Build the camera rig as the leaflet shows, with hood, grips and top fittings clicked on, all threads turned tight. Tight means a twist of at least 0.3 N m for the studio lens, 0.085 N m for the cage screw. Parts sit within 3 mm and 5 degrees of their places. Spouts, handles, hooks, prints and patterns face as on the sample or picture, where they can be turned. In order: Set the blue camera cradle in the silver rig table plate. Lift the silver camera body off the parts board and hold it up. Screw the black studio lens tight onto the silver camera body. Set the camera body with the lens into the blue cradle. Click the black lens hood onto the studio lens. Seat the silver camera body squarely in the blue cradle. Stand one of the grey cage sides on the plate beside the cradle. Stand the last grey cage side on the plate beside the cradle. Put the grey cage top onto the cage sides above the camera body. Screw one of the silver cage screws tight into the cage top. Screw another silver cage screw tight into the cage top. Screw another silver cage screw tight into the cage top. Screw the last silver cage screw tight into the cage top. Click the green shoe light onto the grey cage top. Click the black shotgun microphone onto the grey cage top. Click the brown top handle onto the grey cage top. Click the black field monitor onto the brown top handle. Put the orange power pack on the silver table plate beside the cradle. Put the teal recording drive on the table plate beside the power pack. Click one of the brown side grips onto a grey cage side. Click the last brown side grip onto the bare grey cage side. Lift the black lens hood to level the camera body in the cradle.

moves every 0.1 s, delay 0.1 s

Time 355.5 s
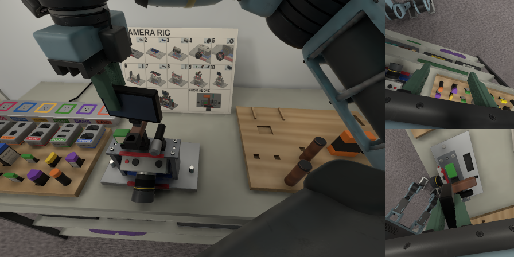C547 R467547310502600502517498598018e543509321 L414551254500600500400500497070e373516192 E473547

R492510492500493500500
R497508497
hold
R500499500500500500500
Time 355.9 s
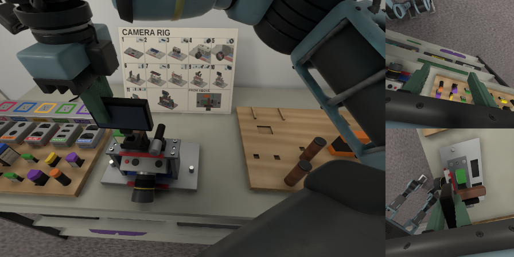C547 R464550307501600502508498600018e538510320 L414551254500600500400500497070e373516192 E473547

hold
hold
R501501500499499499500
R501503499498499498500
R500504499498500498500
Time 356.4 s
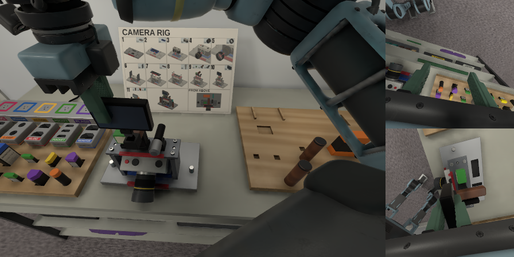C547 R464551307502600501507499600018e538511320 L414551254500600500400500497070e373516192 E473547

R500505499499500499500
R500505499
R501505500
R501505500
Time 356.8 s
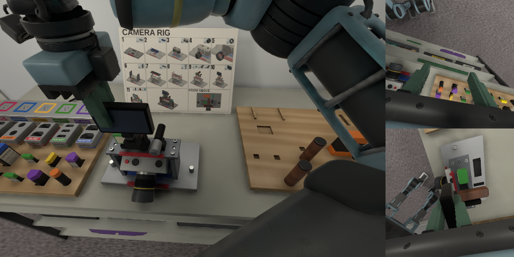C547 R464553307503600500506500600018e537512320 L414551254500600500400500497070e373516192 E473547

R500505500
R500506500
R500505500
R501505500
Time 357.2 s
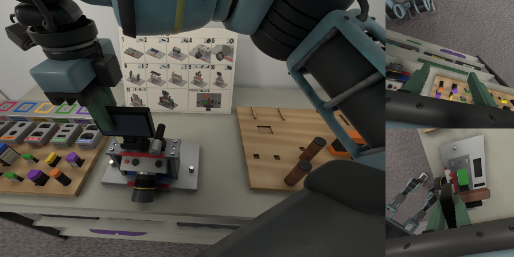C547 R464555307503600500506500600018e538513321 L414551254500600500400500497070e373516192 E473547

R501506500
R501507500
R501509500
R501511500
